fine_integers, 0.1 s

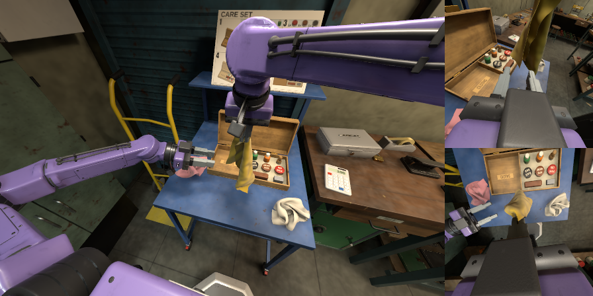R 448 50 1157, 26 3 -97, 10 -100 0, 2. L 463 160 1015, 31 -91 -27, -95 -32 0, 37. Base. Camera 129 23 1412, 70 20 -69, 27 -96 0
44788,5031,115704,-30983,-1535,-4092,225,46318,16045,101481,16781,-12047,12647,3699,0,0,0

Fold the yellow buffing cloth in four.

44988,5024,115699,-31130,-290,-4107,0,46357,16026,101467,16784,-12046,12641,3699,6,0,1
